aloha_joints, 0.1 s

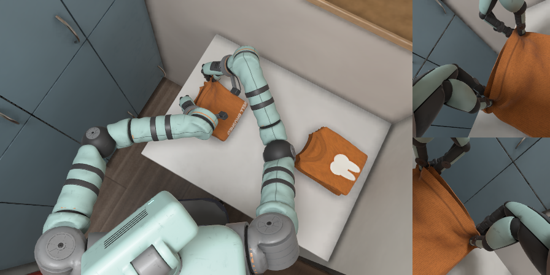R joints 51 24 -12 77 91 -101 -10, 588 -135 84, 2 2 -100, 39 92 3, 1, tips 13 29 105, 17 43 106, 4 43 106. L joints 76 10 -68 88 87 -144 164, 479 -56 83, 2 3 -100, -89 -45 -4, 0, tips 12 -31 105, 18 -43 106, 3 -37 104. Torso joints 234. Base. Camera 131 -90 1146, 23 -2 -97, -7 -100 0
[1.330, 0.174, -1.192, 1.541, 1.510, -2.509, 2.861, 0.00, 0.012, -0.031, 0.105, 0.018, -0.043, 0.106, 0.003, -0.037, 0.104, 0.890, 0.422, -0.205, 1.339, 1.584, -1.771, -0.178, 0.02, 0.013, 0.029, 0.105, 0.017, 0.043, 0.106, 0.004, 0.043, 0.106, 0.234, 0.000, 0.000, 0.000]

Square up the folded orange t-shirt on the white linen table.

[1.336, 0.171, -1.204, 1.535, 1.500, -2.484, 2.852, 0.00, 0.015, -0.052, 0.096, 0.016, -0.028, 0.098, 0.004, -0.033, 0.101, 0.882, 0.425, -0.203, 1.340, 1.588, -1.771, -0.189, 0.00, 0.015, 0.053, 0.096, 0.016, 0.027, 0.099, 0.004, 0.036, 0.102, 0.234, 0.000, 0.000, 0.000]
